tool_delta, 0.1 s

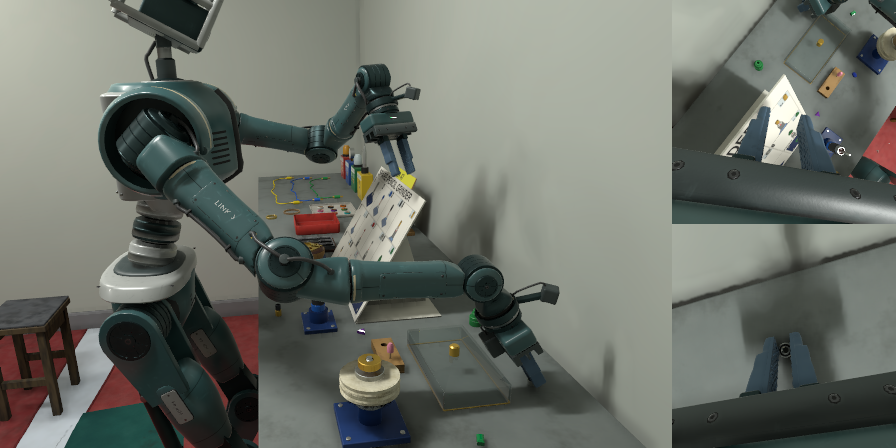R 317 493 766, 50 87 5, 10 0 -99, 14. L 134 198 1086, 26 88 -40, -84 0 -55, 30. Base. Camera 1320, -1 28 96, 100 3 0

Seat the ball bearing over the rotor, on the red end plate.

R500485472507500489486 L500500500
